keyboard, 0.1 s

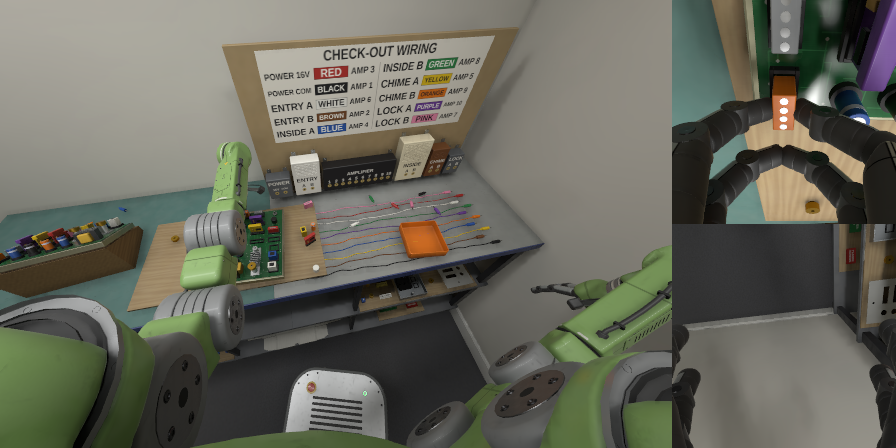R 565 583 161, 0 100 0, -12 0 99, 126, tips 18 -74 147, 18 74 147, -18 74 147, -18 -74 147. L -370 642 562, -27 96 -4, 15 0 -99, 8, tips 18 12 145, 18 -13 145, -18 -6 143, -18 4 142. Base. Camera 709, 0 79 62, 100 0 0

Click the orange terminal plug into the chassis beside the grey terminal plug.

L> f5 x8
